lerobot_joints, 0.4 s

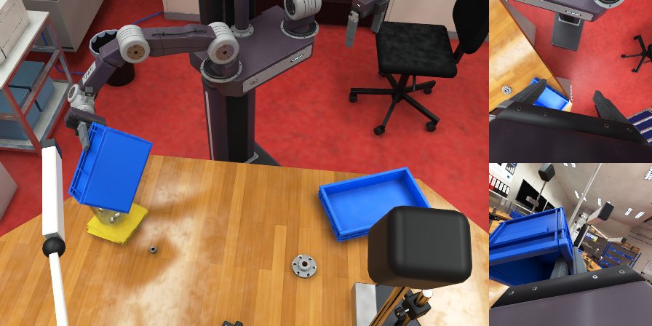R joints 108 69 66 96 95 4, 156 -727 376, 94 -31 14, -33 -69 65, 12. L joints -10 10 75 0 95 10, 382 130 496, 0 0 -100, 0 100 0, 110. Torso joints 797. Camera 1073 -893 1373, -48 38 -79, 62 78 0
{"right_j1.pos": 108.1, "right_j2.pos": 68.8, "right_j3.pos": 66.3, "right_j4.pos": 95.9, "right_j5.pos": 95.4, "right_j6.pos": 4.3, "right_grip.pos": 11, "left_j1.pos": -9.7, "left_j2.pos": 9.7, "left_j3.pos": 75.0, "left_j4.pos": 0.0, "left_j5.pos": 95.4, "left_j6.pos": 9.7, "left_grip.pos": 100, "t1.pos": 796.5}

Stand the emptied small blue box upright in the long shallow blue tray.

{"right_j1.pos": 101.9, "right_j2.pos": 69.3, "right_j3.pos": 71.4, "right_j4.pos": 93.3, "right_j5.pos": 102.6, "right_j6.pos": -12.9, "right_grip.pos": 1, "left_j1.pos": -9.6, "left_j2.pos": 9.6, "left_j3.pos": 75.1, "left_j4.pos": 0.0, "left_j5.pos": 95.4, "left_j6.pos": 9.6, "left_grip.pos": 100, "t1.pos": 796.6}
